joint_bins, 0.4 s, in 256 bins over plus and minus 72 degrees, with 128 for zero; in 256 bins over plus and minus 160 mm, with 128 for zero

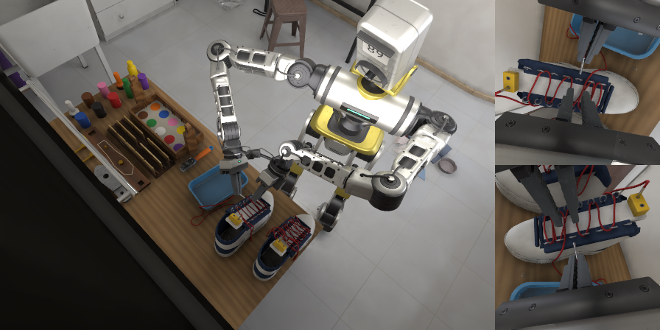R joints 31 83 -54 125 69 -24 -47, 431 -243 879, 60 50 -62, 78 -17 61, 3. L joints 94 -11 -104 91 56 -73 8, 425 -172 904, 57 -20 -80, -78 17 -60, 15. Torso joints 372. Base. Camera 824 -43 1859, -45 -20 -87, -49 87 5

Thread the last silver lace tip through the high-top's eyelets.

128 124 129 129 120 124 135 0 126 128 126 125 126 132 127 35 128 128 128 128
